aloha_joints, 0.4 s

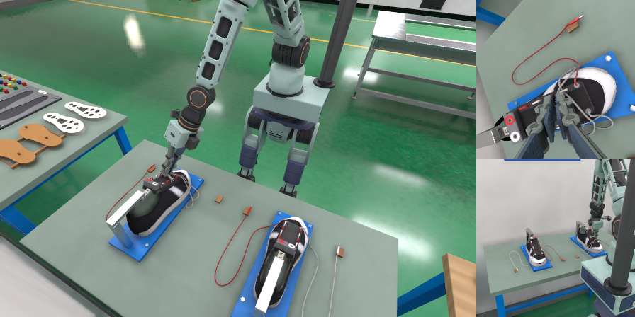R joints 7 35 -14 121 61 -5 25, 521 -225 122, 37 -33 -87, -88 16 -44, 4. Torso joints 431. Base. Camera 892 206 698, -64 -30 -71, -44 90 2
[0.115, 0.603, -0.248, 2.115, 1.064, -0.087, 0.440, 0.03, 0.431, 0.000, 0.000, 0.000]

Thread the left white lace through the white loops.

[0.362, 0.590, 0.008, 2.120, 0.858, -0.108, 0.429, 0.00, 0.431, 0.000, 0.000, 0.000]
